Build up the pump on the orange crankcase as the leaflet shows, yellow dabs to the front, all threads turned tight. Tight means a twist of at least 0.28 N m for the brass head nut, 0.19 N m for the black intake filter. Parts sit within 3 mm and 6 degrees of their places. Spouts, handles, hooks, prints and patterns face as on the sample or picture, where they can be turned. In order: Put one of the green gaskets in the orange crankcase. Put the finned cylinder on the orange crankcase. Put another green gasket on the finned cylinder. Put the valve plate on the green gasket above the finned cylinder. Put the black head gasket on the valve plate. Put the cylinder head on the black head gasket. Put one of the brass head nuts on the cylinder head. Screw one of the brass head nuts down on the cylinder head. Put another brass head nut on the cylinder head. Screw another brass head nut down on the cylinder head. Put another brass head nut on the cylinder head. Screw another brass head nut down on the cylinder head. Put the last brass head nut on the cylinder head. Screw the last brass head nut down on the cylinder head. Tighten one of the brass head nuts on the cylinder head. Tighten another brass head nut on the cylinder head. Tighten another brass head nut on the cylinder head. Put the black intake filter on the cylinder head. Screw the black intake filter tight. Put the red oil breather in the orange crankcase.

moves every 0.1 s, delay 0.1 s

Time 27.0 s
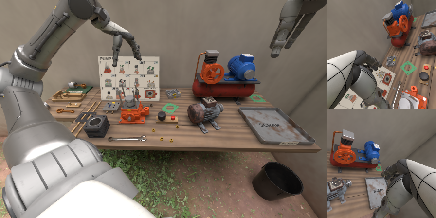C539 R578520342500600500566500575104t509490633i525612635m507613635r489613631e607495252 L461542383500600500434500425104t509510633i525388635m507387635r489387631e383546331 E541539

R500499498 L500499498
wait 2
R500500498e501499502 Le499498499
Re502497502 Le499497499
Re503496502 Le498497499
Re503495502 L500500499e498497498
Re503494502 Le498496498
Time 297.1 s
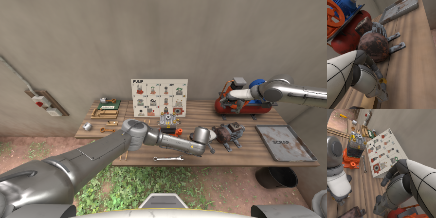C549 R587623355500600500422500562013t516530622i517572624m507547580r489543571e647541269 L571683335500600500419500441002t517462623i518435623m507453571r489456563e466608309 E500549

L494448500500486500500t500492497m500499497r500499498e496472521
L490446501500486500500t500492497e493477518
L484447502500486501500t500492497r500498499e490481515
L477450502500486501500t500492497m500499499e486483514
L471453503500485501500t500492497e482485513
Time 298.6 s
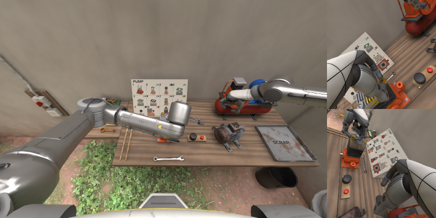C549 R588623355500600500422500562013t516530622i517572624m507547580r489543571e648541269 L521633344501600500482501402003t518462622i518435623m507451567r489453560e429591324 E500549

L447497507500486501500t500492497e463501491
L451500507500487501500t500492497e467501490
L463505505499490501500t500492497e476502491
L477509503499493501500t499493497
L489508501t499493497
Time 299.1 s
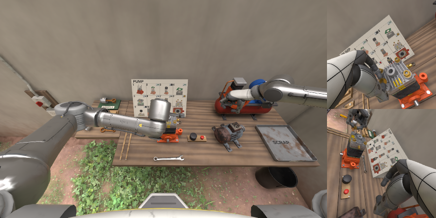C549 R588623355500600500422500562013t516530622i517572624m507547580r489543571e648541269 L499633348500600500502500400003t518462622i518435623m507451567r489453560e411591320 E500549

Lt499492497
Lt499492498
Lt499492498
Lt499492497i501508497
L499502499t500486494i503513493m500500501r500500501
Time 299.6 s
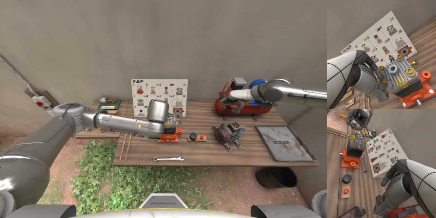C549 R588623355500600500422500562013t516530622i517572624m507547580r489543571e648541269 L497635348500600500504500400003t517462623i518435623m507451567r489453560e409592319 E500549

L499506499t501481492i504518491
L499508499t501481492i504518490
L499507498t501480492i501519490r500500499
L499505498t501480492
L499503499t501481492m500500499
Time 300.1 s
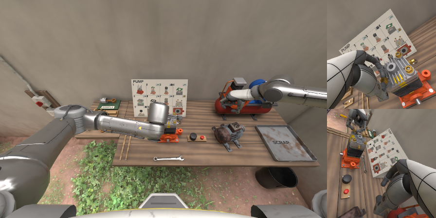C549 R588623355500600500422500562013t516530622i517572624m507547580r489543571e648541269 L497638348500600500504500400001t518461622i528436624m507451568r489453561e409594318 E500549

L499503499t502481491
L499503499t502481491
Lt503481492i495519489
hold
hold
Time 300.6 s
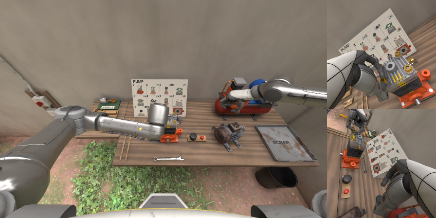C549 R588623356500600500422500562013t516530622i517572624m507547580r489543571e648541269 L497639348500600500504500400001t518460622i522435624m507451567r489453560e409594318 E500549

hold
L498499499500506500500
L498499499500515500500
L498499500500530500500e473477500
L498500500500543500500
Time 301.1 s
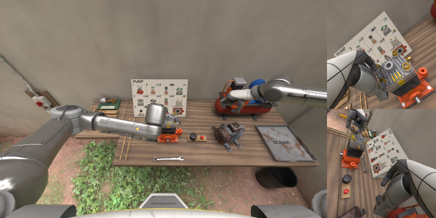C549 R588623355500600500422500562013t516530622i517572624m507547580r489543571e648541269 L497640348500600500490500400001t518460622i518435624m507451567r489453560e406593317 E500549

L498500500500550500500
L499500500500552500500e470458501
L499500500500552500500
L499500500499551500500
L500500499499547500500
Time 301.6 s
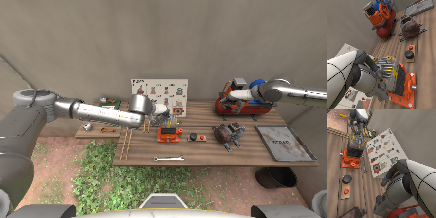C549 R588623356500600500422500562013t516530622i517572624m507547580r489543571e648541269 L497640348499600500417499444001t518460622i518435624m507451567r489453560e392574318 E500549

L500500499499542499500
L499500500499537499500
Re499502503 L498500501500531500500e535448518
L499500501501529501500t503483493e521490509
L499500500500535501500e509527504
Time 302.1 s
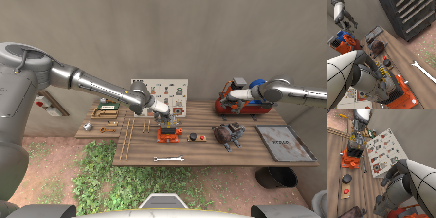C549 R588623355500600500422500562013t516530622i517572624m507547580r489543571e648541269 L497640349499600500400499507001t518460622i519435624m507451567r489453560e401543327 E500549

L499500499499543500500
L499500499499548500500
L500500499499551500500e540524512
L501500498499552501500t502483494
L501500498499549501500
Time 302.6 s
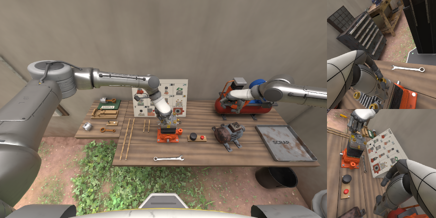C549 R588623355500600500422500562013t516530622i517572624m507547580r489543571e648541269 L498640349500600501435500576001t518460622i519435624m507451567r489453560e410556330 E500549

L499500498499532501500
Lt502483493i504520488
Lt502483493
Lt502483493
Rt500501500i500498499 Lt502487496i503516492
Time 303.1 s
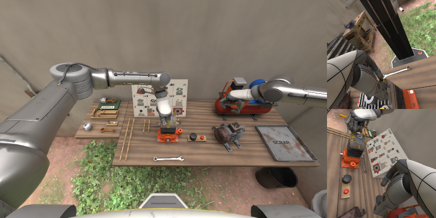C549 R588623355500600500422500562013t516530622i517572624m507547580r489543571e648541269 L498640348500600500466500594001t518460622i519435624m507451567r489453560e422560333 E500549

Lt501496499i501506498
R497499499500499500500 Lt500501500i499500500
R488500498500495500500 Li499499500
R477501497500489500500 L499498499t500501500
R464502496500483500500 L498491499501498500500t500502500i500499499e499492501
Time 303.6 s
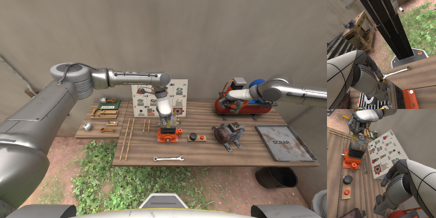C549 R585623355500600500419500558012t516530622i518571623m507547580r489543571e647541270 L497640348499600500466500594002t518461621i519433624m507451567r489453560e422560333 E500549

R454503495500479500500 L496482499501494500500t499504500i499497499
R448504495500476500500 L486478500500484499500t498509500i499494499m500501504r500501503
R445504494500475500500 L475480500500475499500t498510500i499495500m500502507r500501505
R443504494500474500500 L464485502500468499500t499509500i500498500m500502508r500501506e447483484
R443504494500474500500e472517543 L460488502500464499500m500501508r500501506
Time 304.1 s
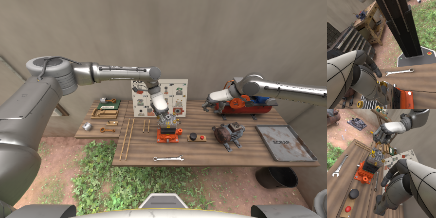C549 R561625353500600500403500522012t516530622i518571623m507547580r489543571e641549284 L491631349499600501443499582014t516471622i518428623m507453573r489454564e411553331 E500549

R445504494500474500500 L459491502500463500500t499503501r500501505
R446504495500474500500 L460492502500463500500t500501501m500499503r500502504
R446505494500474500500 L460494501500464499500t500500501m500499502r500501503
R445504495500474500500 L459494502500464499500t500498500
R445505494500474500500 L458495502500463499500e463480468
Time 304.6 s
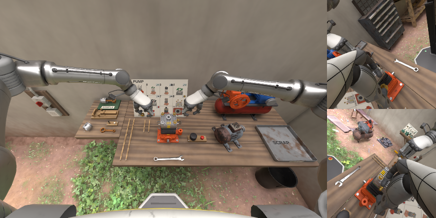C549 R534628351501600500403501476012t516530622i518571623m507547580r489543571e626558304 L471628351500600500405499531018t516474623i518428623m507453580r489456571e385544317 E500549

R445506495500474500500e447513538 L458496502500463500500t501497500
R446508494500475500500e443512535 L459495502500463500500
R448509495500475500500e440513531 L460495501500464500500t501497500e472488467
R453512494500476500500e441515525 L464496500500466499500
R460514495500479500500e446514519 L467497500501469500500
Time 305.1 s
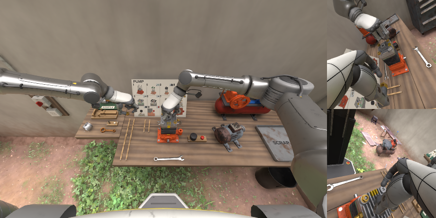C549 R507633349500600500424500435012t516530622i518571623m507547580r489543571e600565323 L450626352500600500405499467014t516471623i518428623m507453580r489456571e367533300 E500549

R475516497500487500500 L475497501501475500500
R491517498500494500500 L483497501501483500500
R501511499 L493498500500491500500
hold
hold
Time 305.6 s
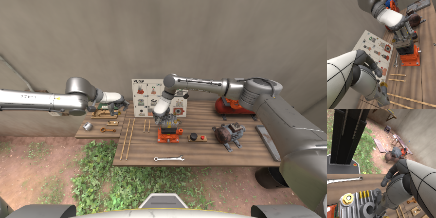C549 R498640348501600499436500423012t516530622i518571623m507547580r489543571e585571328 L441625353500600500421500439013t516470622i518428623m507453580r489456571e359537288 E500549

hold
Lt500500499
hold
R502499499 L502499499
R503499499 L504499499
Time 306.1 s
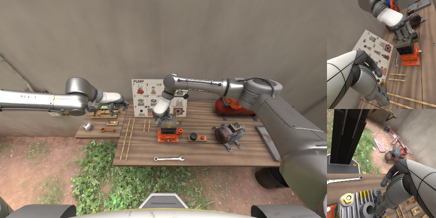C549 R498640348501600500435500424012t516531622i518571623m507547580r489543571e585571328 L441625353500600500421500439013t516470622i518428623m507453580r489456571e358537287 E500549

hold
L502500498t500501500
hold
Lt500501501
Rt500501500
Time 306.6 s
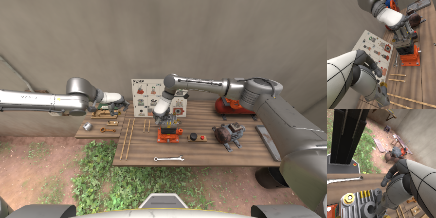C549 R498640348501600500435500424012t516531622i518571623m507547580r489543571e585571327 L441625353500600500421500439014t516471622i518428623m507453580r489456571e358538288 E500549

R502500499t501505499i501495499m500500499r500500499
R502499499501498500500t500501500i500499500m500501500r500500501
R501497499501496500500r500500501 Lt500499500
R500495499500488500500r500500501
R500497499500473500500
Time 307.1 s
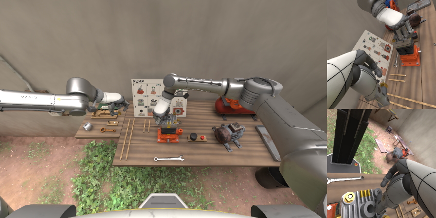C549 R498639348501600500439501421010t517532622i518570623m507547580r489543572e584571328 L441625353500600500421500439014t516471623i518428623m507453580r489456571e358538288 E500549

R500500498500460500500r500500499e459497510
R500501498500454500500
R500501498500453499500
R501500498500453499500e457495505
R501501497500459499500e464489504
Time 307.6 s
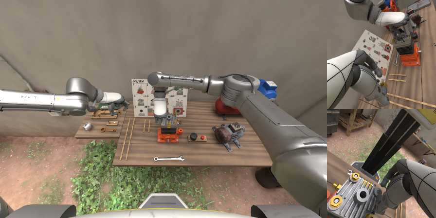C549 R498639348500600500505500400010t517532622i518570623m507547580r489543571e568569331 L441625353500600500421500439014t516470623i518428623m507453580r489456571e359538287 E500549

R501499498500476499500 Lt500500499
hold
hold
hold
hold
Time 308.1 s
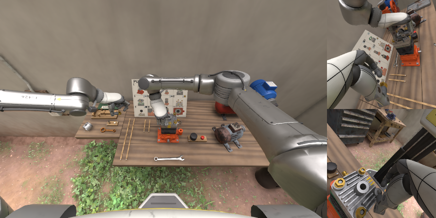C549 R498640348501600500534500406010t517532622i518570623m507547580r489543571e559567332 L441625353500600500421500439014t516470622i518428623m507453580r489456571e359538288 E500549

hold
R501491499500502500500t500499500i500501500 L504509497500498500500
R504482499500505500500 L508520496500495500500
R513479500500515500500 L511529494501494500500t500500501
R523483500500525500500e536490499 L512533494501493500500
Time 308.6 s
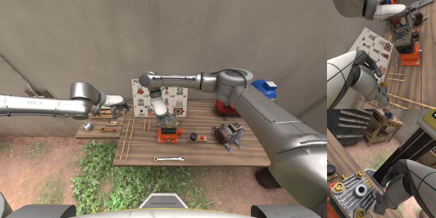C549 R499635348501600500529500404012t516531622i518571623m507547580r489543571e561565333 L443631353500600500424500436014t516470622i518428623m507453580r489456571e359542289 E500549

R532487501500532501500e548493496 L513536493500492500500
R536489501500535501500e556493491 L513536494500492500500
R539492501500536501500 L513536493501492500500
R538493501500536501500 L512536493501492500500
R538494501499536501500 L512537493501492500500
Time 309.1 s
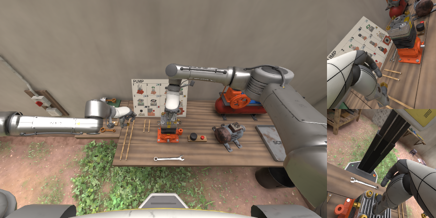C549 R515629349501600501472501404012t516531622i518571623m507547580r489543571e586560329 L449649350500600500433500426014t516470623i518428623m507453580r489456571e360563290 E500549

R538495501499536500500e554494475 L512536494501492500500
R539496501500536500500e551491473 L512537493500492500500
R539497501500535501500e549491470 L511535494500492500500e514536498
R538497501500535501500e545492468 L510534494501493501500
R538496502500535501500e542490466 L508532496501495501500t500499499
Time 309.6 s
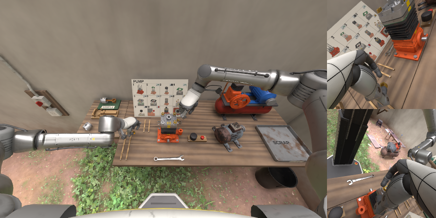C549 R534628350500600500420500439012t516531622i518571623m507547580r489543571e614557316 L454668347500600499444500417014t516470623i518428623m507453580r489456571e365585288 E500549

R538497501500536500500 L506531496501496500500
R538497501500536500500 L504530497501497500500
R537497501501535500500 L503529497500498500500
R537497501501535501500 L502527498500499500500
R537497501501536501500e524484465 L501523499t500501500
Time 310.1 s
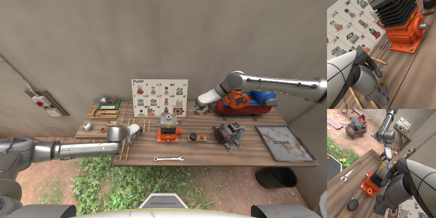C549 R553627352501600500400501498012t516531622i518571623m507547580r489543571e634550297 L457684346500600500449499414013t516470622i518428623m507453580r489456571e371599285 E500549

R537498501500535500500e520483467 L500519499
R533497501500533500500 L500514499
R529497501500529500500 L500510499
R522497500501523500500 L499507500
R516499500501516500500 L499506499t500500501
